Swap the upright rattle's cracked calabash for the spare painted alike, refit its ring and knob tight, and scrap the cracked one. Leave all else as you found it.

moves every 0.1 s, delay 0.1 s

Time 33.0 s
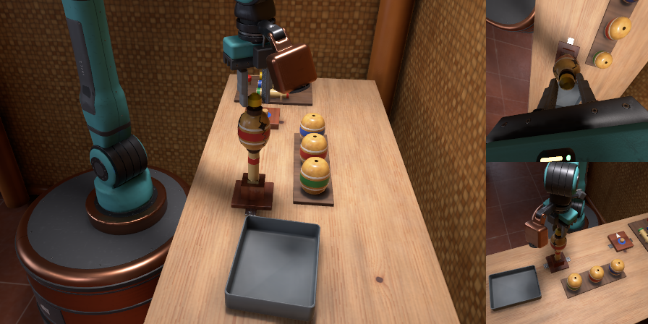C534 R508596441500600500596500528036

R498498501500568500500
R499499500500568500500
R499499500500568500500
R499499501500569501500
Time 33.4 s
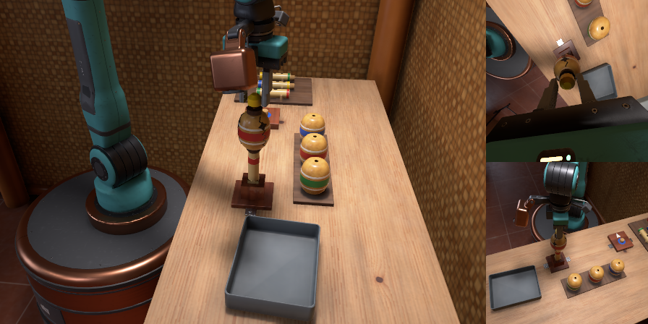C534 R508596441501600500587500451036

R499499501500569501500
R499499501500568501500
R499499501500568500500
R499498501500565500500
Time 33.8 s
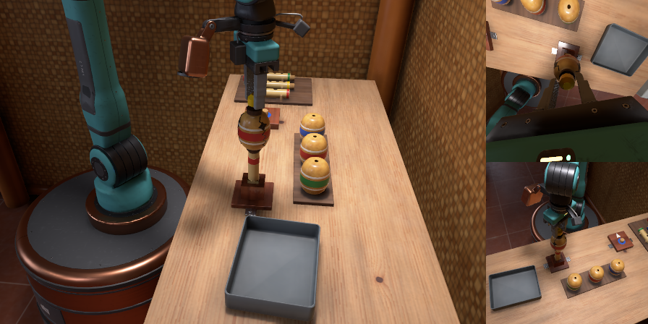C534 R508596441500600500516500401036

R499498501500546500500
R499498501500525500500
hold
R499499501500502500464
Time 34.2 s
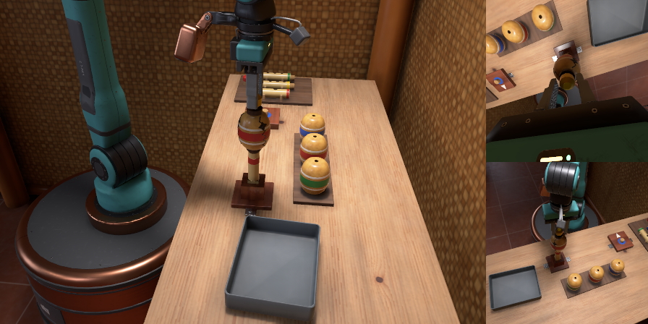C534 R508596441500600500476500403036

hold
hold
hold
R498499500500496500500
R498499500500477500500
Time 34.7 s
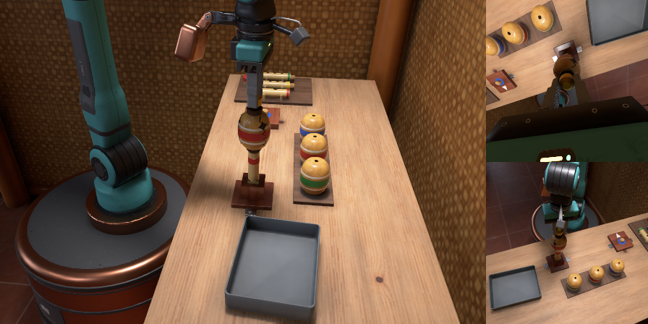C534 R508596441500600500475500403027

R499499500500455500500
R499499501500438500500
R499499501500432500500
R499499501500430500500
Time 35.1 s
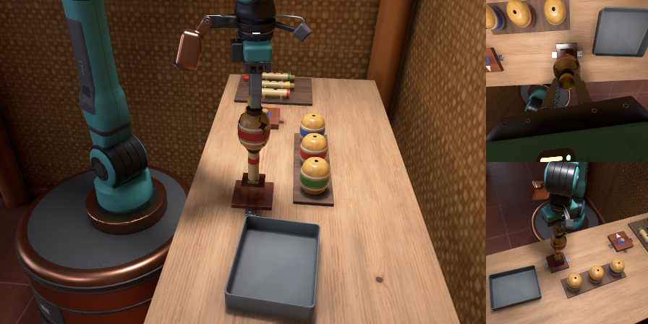C534 R508596441500600500516500401027

R499499501500429500500
R499499501500429500500
R498499501500429500500
R498499501500429500500
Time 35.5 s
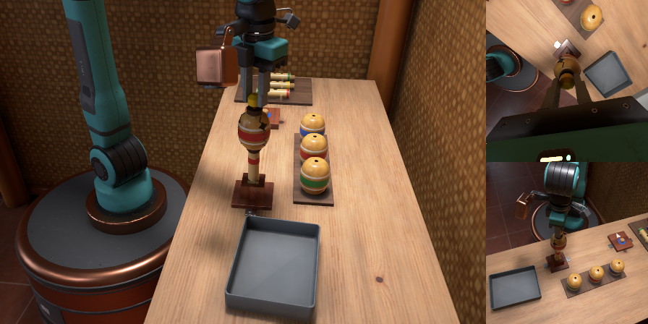C534 R508596441500600500588500453027

R498499501500429500500
R498499501500428500500
R499499501500428500500
R499499501500429500500
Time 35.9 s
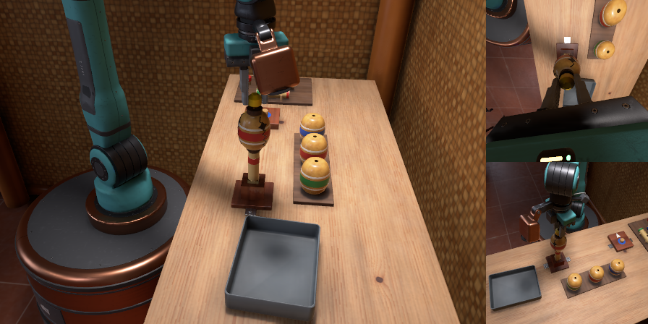C534 R508596441500600500594500534027

R499499501500429500500
R498499501500429500500
R498499501500429500500
R499499501500429500500
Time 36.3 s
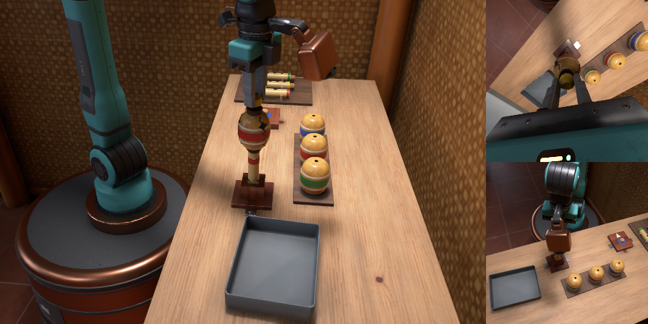C534 R508596441500600500548500588027

R499499500500429500500
R499499500500429500500
R499499500501429500500
R499499501501429500500
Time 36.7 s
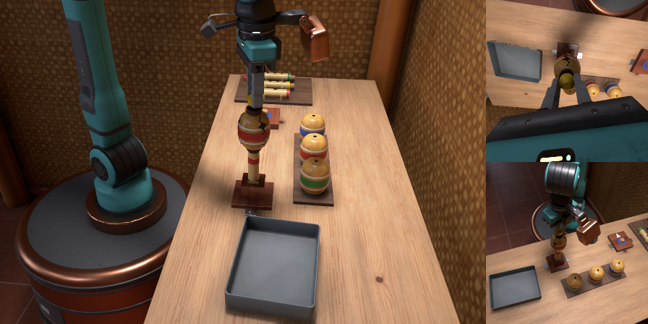C534 R508596441500600499458501591027

R499497501500432500500
R499492501500451500500
R498486501
R499487501
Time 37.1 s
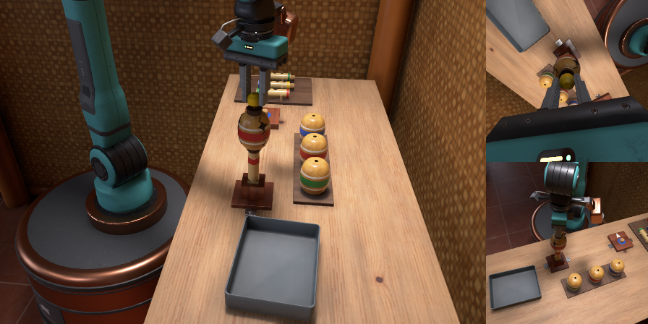C534 R508595441500600500409500542027

hold
hold
hold
hold
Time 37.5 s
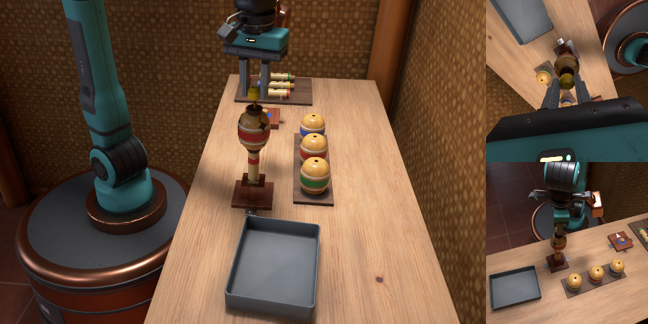C534 R508592441500600500408500539027

R494496508500502500500
R488495516500504500500
R483498526500508500500
R480504532500512500500
R478518538500517500500
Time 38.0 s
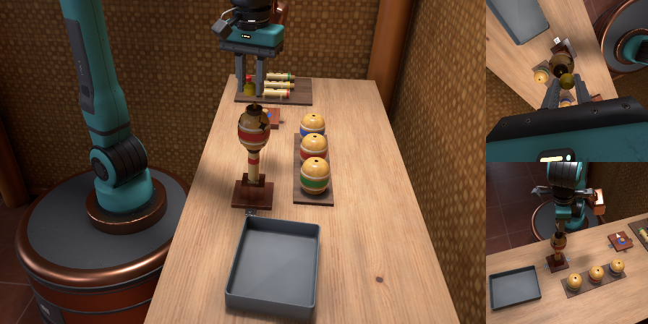C534 R506592445500600500410500543027

R478529542500521500500
R479542543500523500500
R483550540500524500500
R487557534500524499500
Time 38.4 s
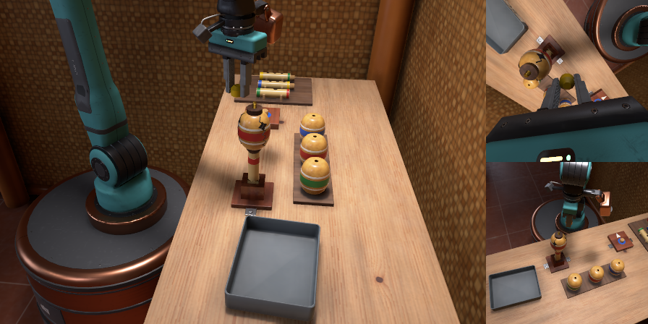C534 R499600459500600500421500562027

R490560529500524499500
R494563523500525499500
R496564519500525500500
R498564514500524500500
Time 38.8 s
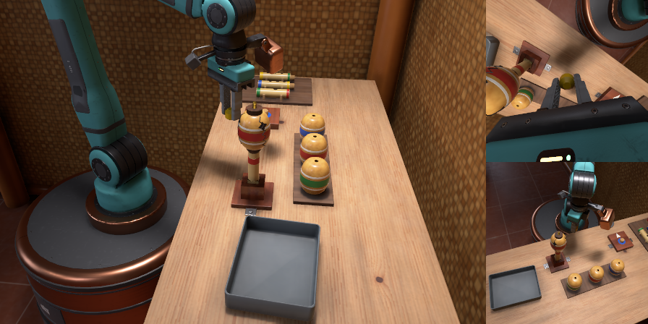C534 R496623470500600499445500584027

R499563511500523499500
R500558508500520499500
R500552505500516499500
R500540503
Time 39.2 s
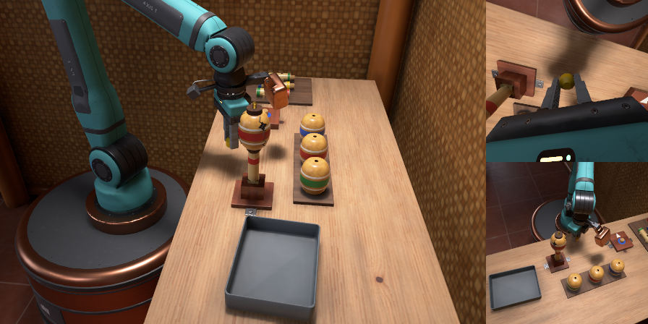C534 R496644473500600500468500595027

R499527501500505500500
R499514501
R499506500500501500523
hold
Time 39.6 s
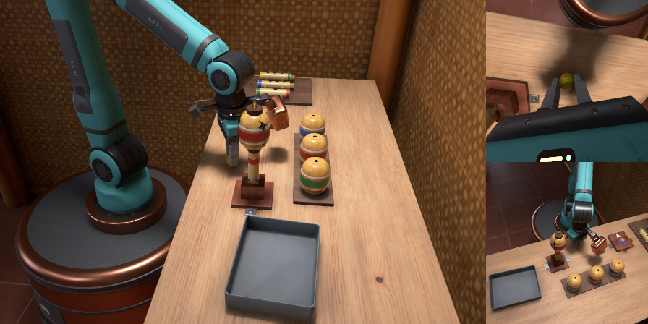C534 R496654474500600500475500597027

hold
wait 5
R500499500
hold
hold
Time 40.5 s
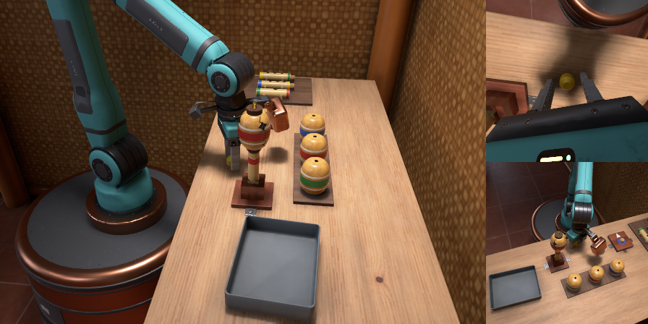C534 R496654474500600500475500597050

hold
R500490500499502497500
R500479499497505494500
R501468499496509490500
R502462498494512488500
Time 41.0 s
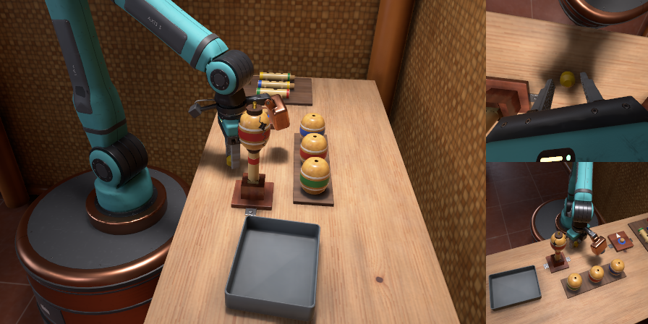C534 R496650473503600498478503597050

R503459497494514486500
R503456496494515484500
R503455495495516483500
R503455493495516483503
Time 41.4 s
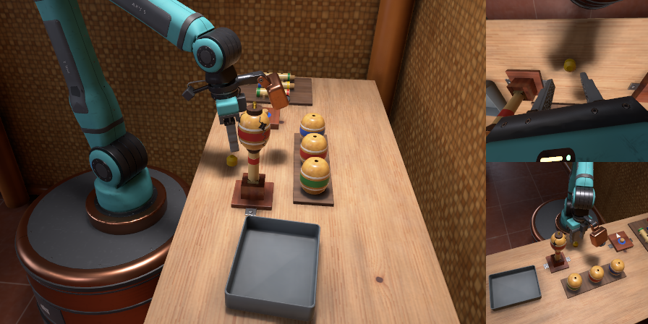C534 R497639472516598491493511599050

R503456491495516483500
R503457488496516483500
R504458485496516483500
R504460483497516483503
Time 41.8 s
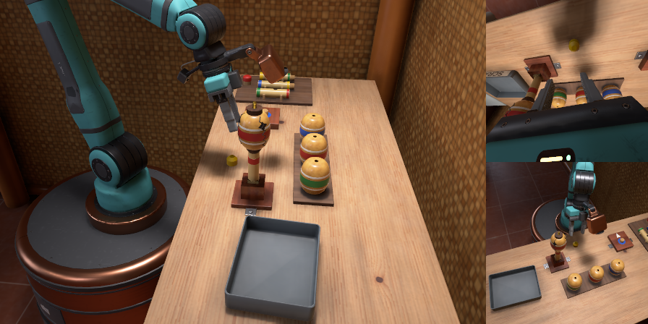C534 R499622469534592479517516597050

R504462480497516483503
R503464477497516483500
R504465475498516483500
R504465474498515483500
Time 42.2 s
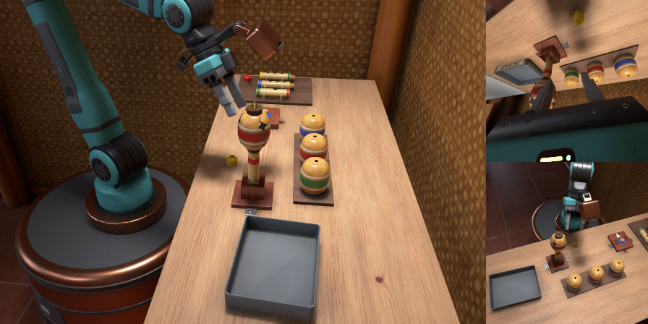C534 R500611463545584470535514593053

R504466472498515483500
R503468472498515483500
R503471474498513485500
R503475477498511487500
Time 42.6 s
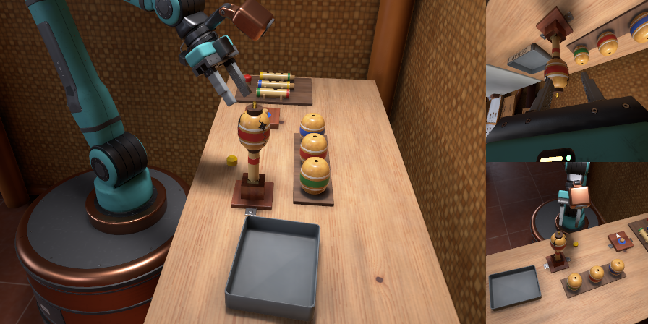C534 R502600454554574460553507584053

R503479480498508490500
R504483482499506493500
R503489488
R501494493500502498500
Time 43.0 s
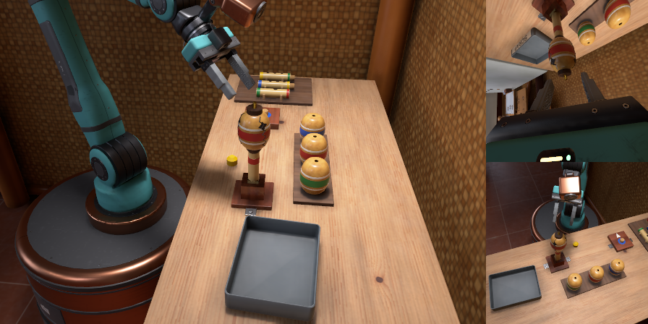C534 R503592447559566452562501578053

hold
hold
hold
hold
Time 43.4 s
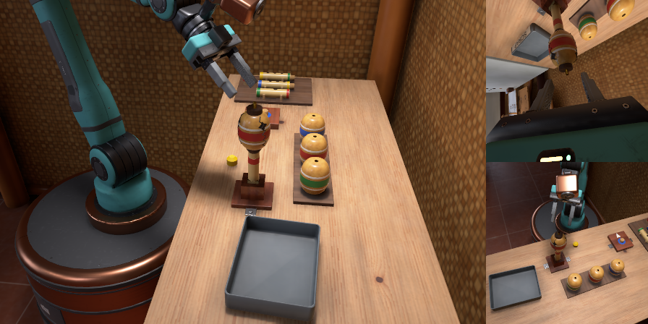C534 R503591445559565451564500577053

R506507494500500500493
R513515489
R518520485
R518520485
R512513490
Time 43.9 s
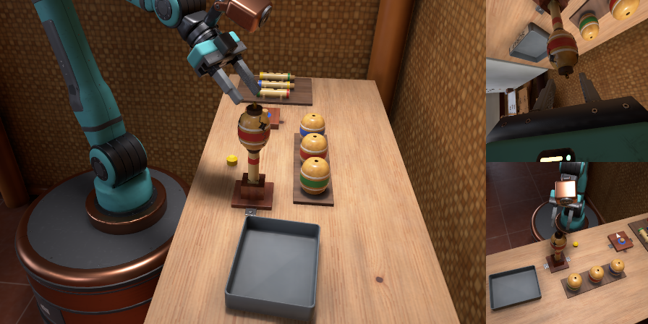C534 R507595443559565451564500577046

hold
hold
R499499500500500500460
R499499500500500500460
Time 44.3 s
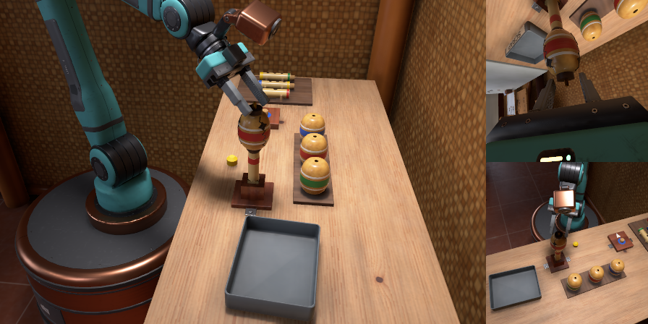C534 R510599440559565451564500577046

R499499500500500500462
hold
R499498500
R499492500
R499484500
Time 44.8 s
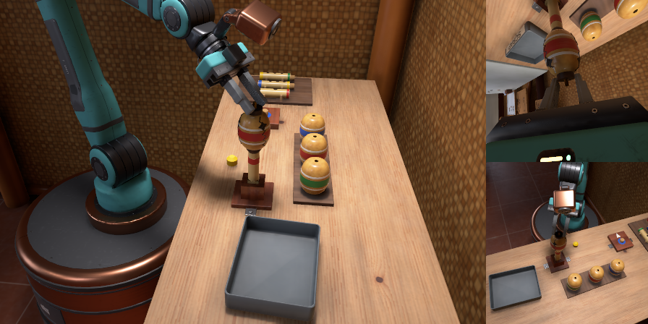C534 R510598440559565451564500577031

R499479500
R499479500
R499486500
R499492500
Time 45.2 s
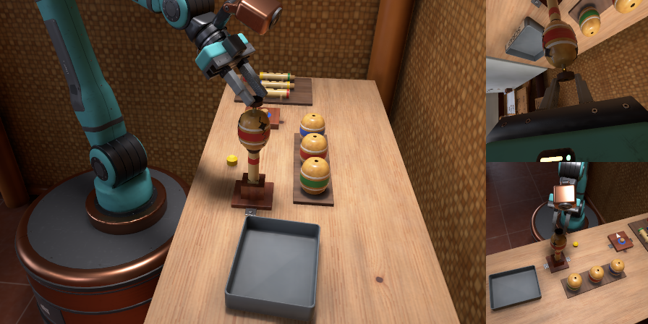C534 R510592440559565451564500577031

hold
hold
hold
R499496507500499500500
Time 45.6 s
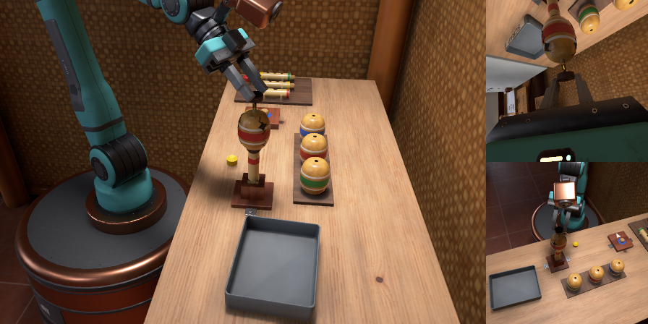C534 R510591440559565451564500577031

R501494517500497500500
R504499532500494500500
R508509544500491499500
R511524548500489499500
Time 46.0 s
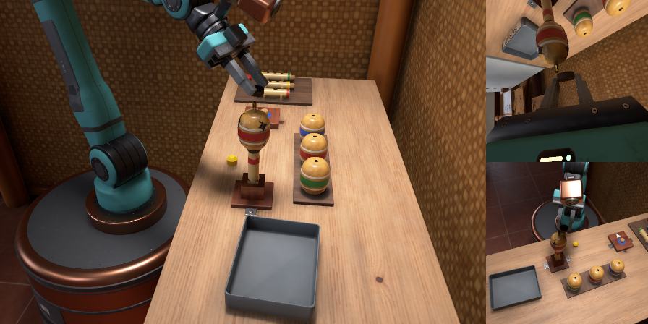C534 R512591449561565454560500580031

R514537546500489500500
R515547540500490500500
R516554533501491500500
R516558526501493500500
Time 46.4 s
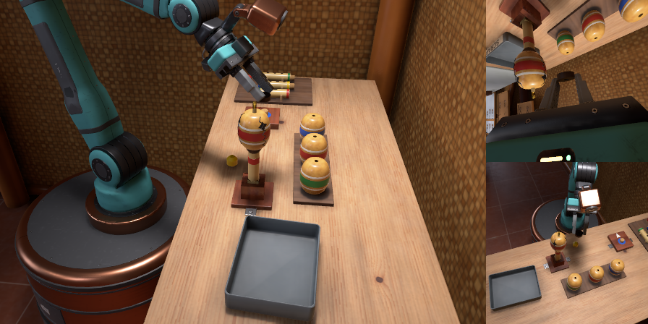C534 R517605463566564461550501587031

R515560519501494500500
R514562514500495500500
R512563510
R510564507500497500500
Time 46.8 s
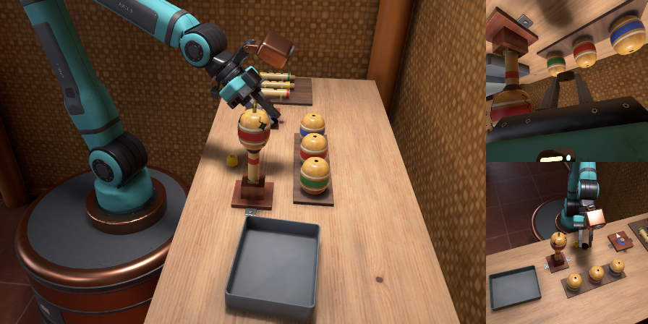C534 R522626468568564465545500589031

R508562505
R506557503
R503549501
R501537500
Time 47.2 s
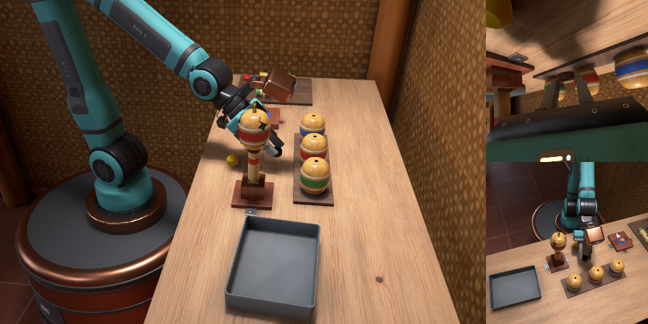C534 R525644469569564467543500590031

R499524500
R499513500
R499505500500500500521
hold
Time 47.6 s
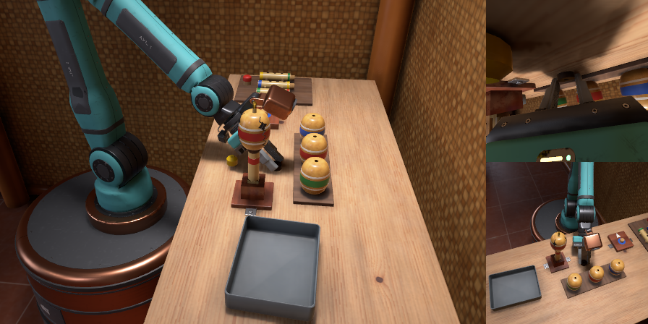C534 R525653469569564467543500590031

hold
hold
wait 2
R488489502500501499500
R476479503500502499500
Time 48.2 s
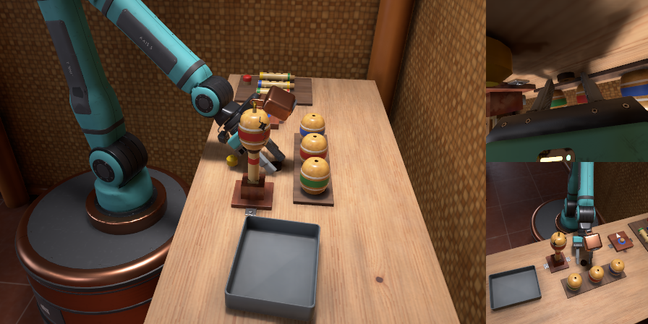C534 R525653469569564467543500590052

R461465498499504498500
R454457491499506498530
R454450481499509497500
R459446473499510497500
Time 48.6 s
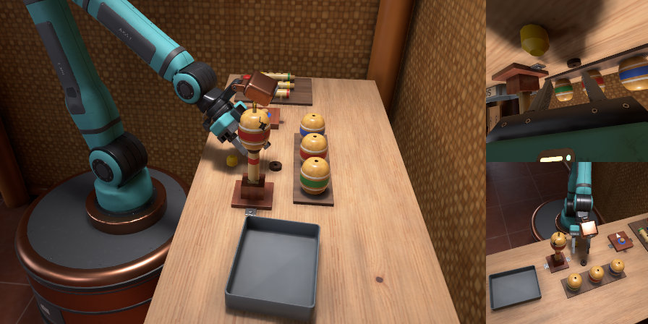C534 R513642468568563463548500588068

R467442467498511497500
R475439464498511498500
R483437463498510498500
R490437463498509498500
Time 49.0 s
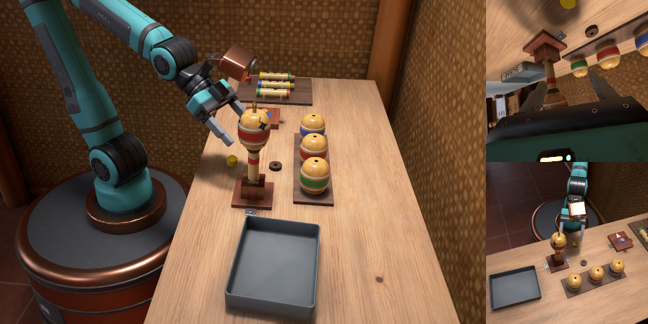C534 R501620457565560453559500581082

R497447468498507498500
R502460475
R503477484
R501488492499501499500
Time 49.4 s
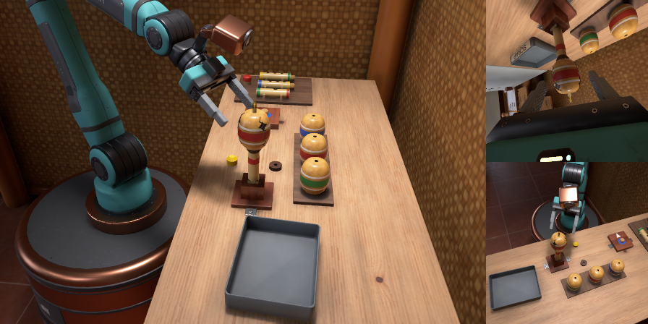C534 R501606448563558449563500577082

hold
R499498499
hold
hold
hold
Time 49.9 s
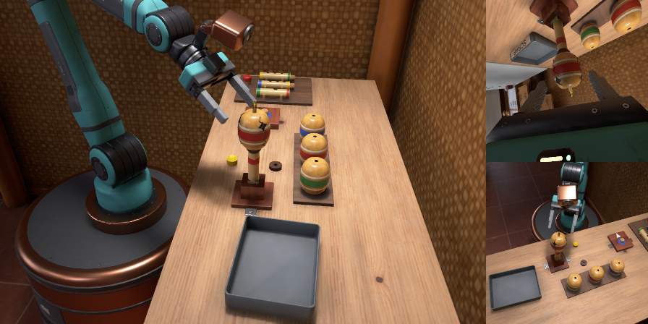C534 R501605447563557448564500577082

R505505495500500500496
R512510490
R518516484
R521518482
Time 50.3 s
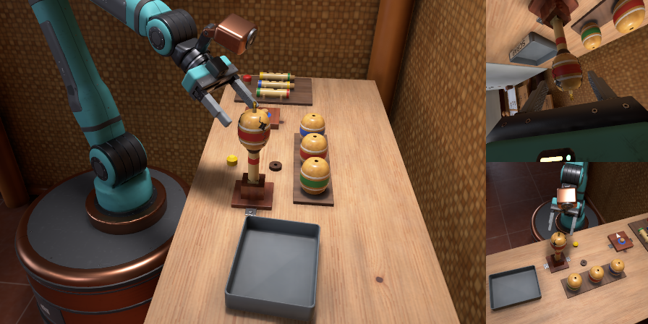C534 R504607445563557448564500577078

R519517484
R516514487
R509508492
R504504496
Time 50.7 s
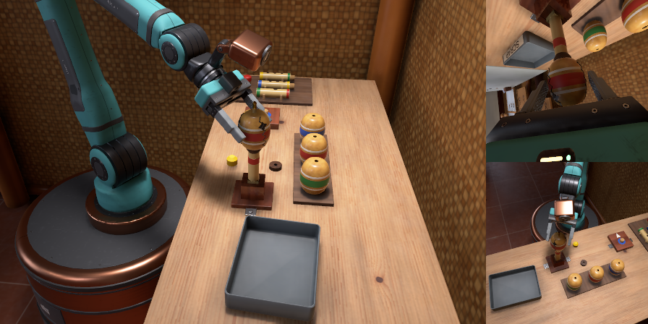C534 R510612440563557448564500577078

hold
R499499499500500500495
hold
R499499500500500500495
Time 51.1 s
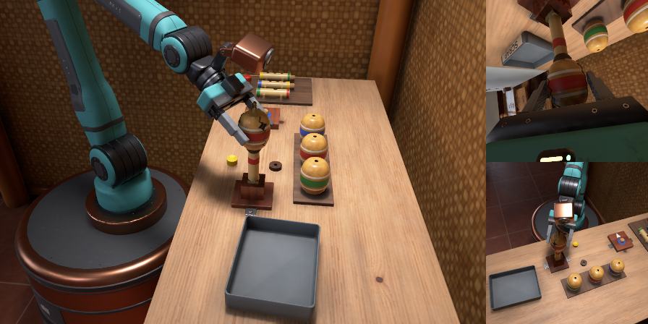C534 R511613439563557448564500577073

hold
R499499500500500500495
R499499500
R499499500500500500495
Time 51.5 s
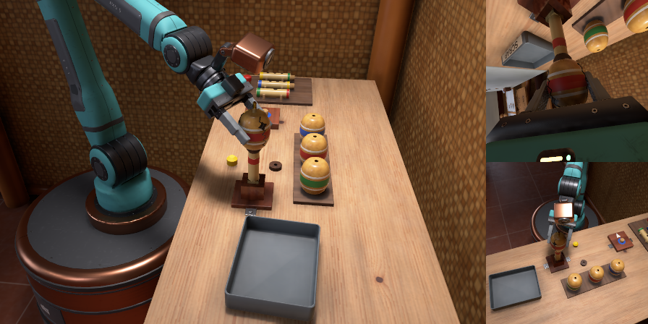C534 R511613439563557448564500577065

R499499500
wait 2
R499486500
R499472500
R499458500
R499450500
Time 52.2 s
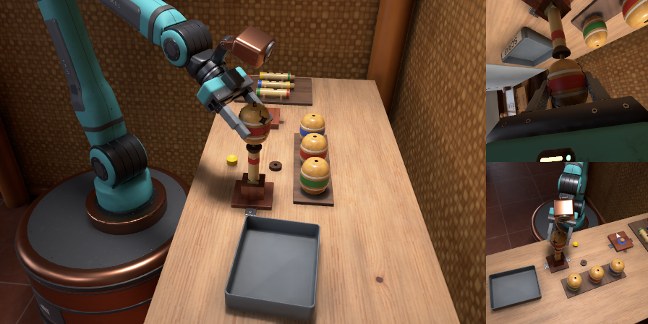C534 R511606439563558448564500577065

R498447500
R498448500
R497457499
R494468496500502499500
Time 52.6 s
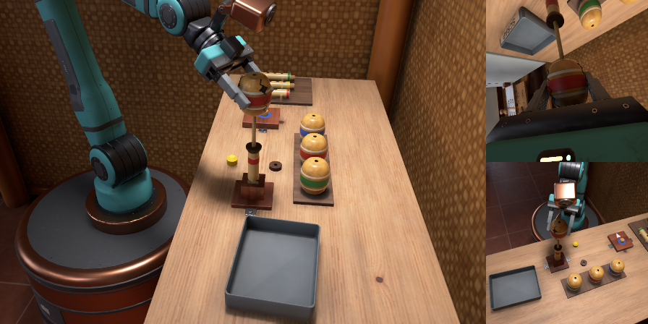C534 R511591439563558448564500577065

R485482487500504499500
R475495477500507500500
R468512468499510500500
R466527463499511500500
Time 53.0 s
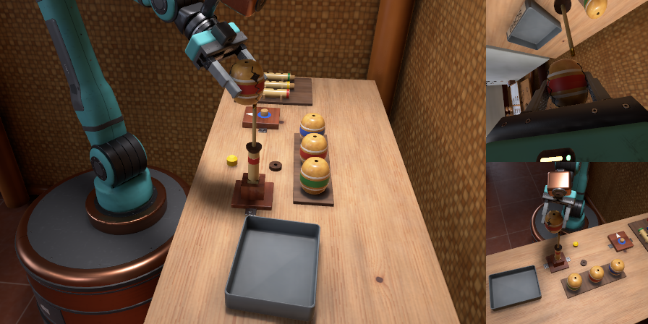C534 R504587433560557444569500573065

R468542463499511500500
R473551466500509500500
R478558471500508501500
R483561475500506501500
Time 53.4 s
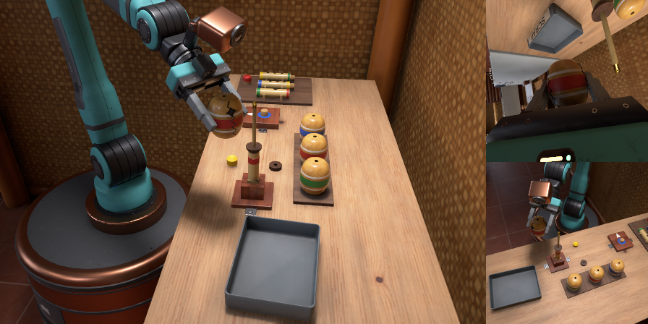C534 R495602422553557438576500565065

R488563479500505500500
R491564482500504500500
R494564486500503500500
R496562489
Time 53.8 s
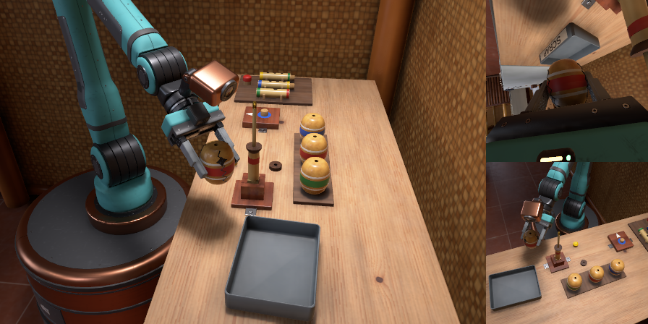C534 R492624415550557435579500561065

R497552493
R497540496500501500500
R498523498
R498510499
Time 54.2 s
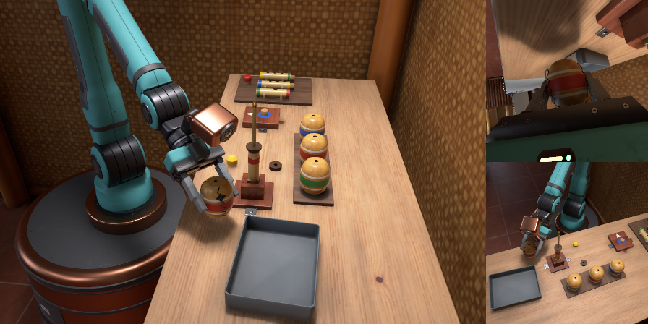C534 R491639413549557434580500560065

hold
hold
hold
R499508501
R499517501
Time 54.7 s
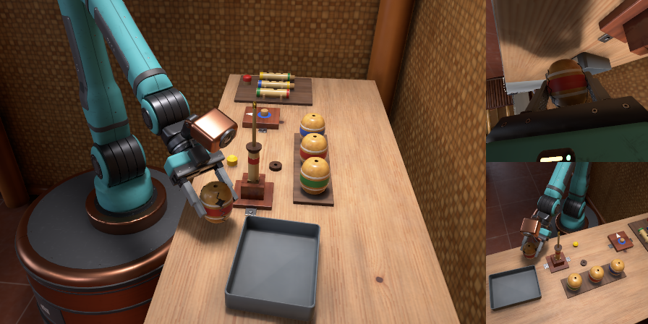C534 R491640413549557434580500560065

R499521501
R499518501
R499511501
R499505501500500500517
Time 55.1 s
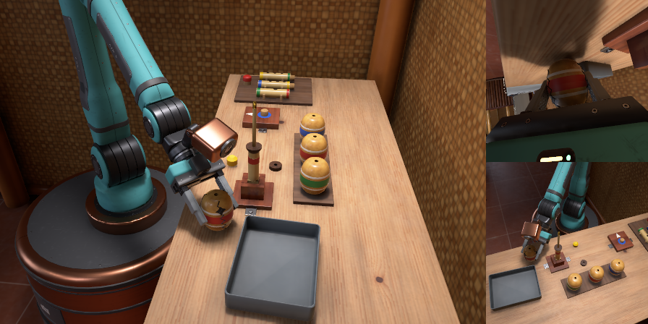C534 R491647414549557434580500560065

hold
hold
hold
hold
hold
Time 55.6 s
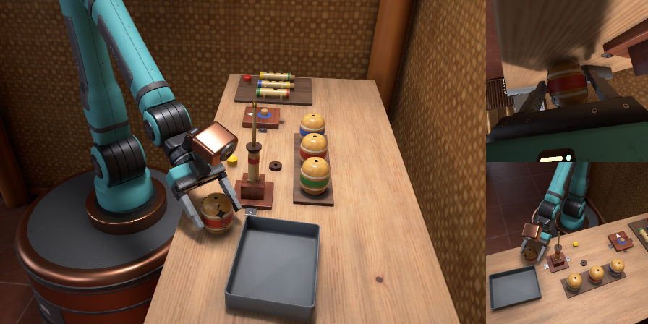C534 R491647414549557434580500560082

R493492509
R487485520500499500500
R482477535500498500500
R482473547501496500500
R491475556501493500500
